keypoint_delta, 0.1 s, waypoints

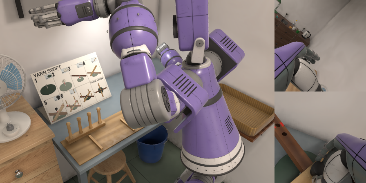R 253 916 1536, 0 100 0, 94 0 35, 31, tips 14 24 124, 24 70 125, 5 70 126, -10 42 57. L -237 230 737, -76 20 62, 62 -6 78, 96, tips 15 12 123, 21 -106 124, 4 -106 125, -13 -107 122. Base. Camera 1014, 0 57 82, 100 0 0

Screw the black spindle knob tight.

R502499499506501472491501529t501495500i500505500m501506499r500499505 L501500499500500500499501501 B500500500
